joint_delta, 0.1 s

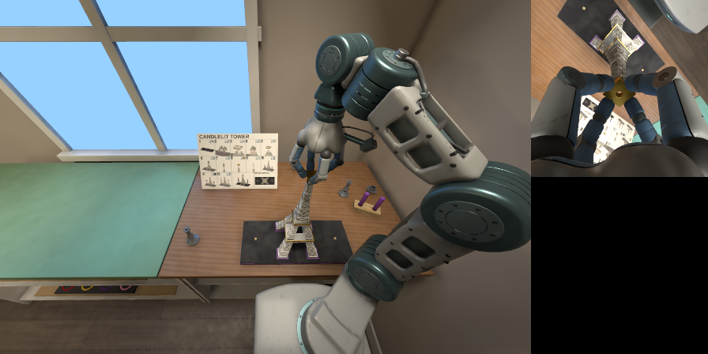R joints 46 -84 -10 81 5 109 -57, 370 35 421, -2 2 -100, -1 100 2, 26, tips 0 -23 157, 22 0 157, 0 23 157, -23 0 157. Torso joints 580. Base. Head 0 45. Camera 21 163 754, 71 0 -71, 0 -100 0

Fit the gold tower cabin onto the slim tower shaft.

R504494490514460487540485t500511496i485500493m499482491r517500492 B500500500
